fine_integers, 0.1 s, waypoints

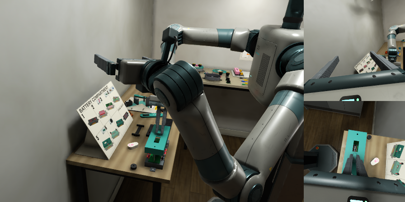R 531 32 977, 5 37 -93, 99 -14 0, 14. L 641 348 1397, 56 -83 -7, -83 -55 -13, 128. Camera 519 934 1556, 6 -90 -42, -100 -8 4
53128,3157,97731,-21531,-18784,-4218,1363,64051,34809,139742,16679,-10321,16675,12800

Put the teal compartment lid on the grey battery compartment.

53137,3132,93927,-21539,-18775,-4220,10,64072,34802,139723,16679,-10324,16683,12800
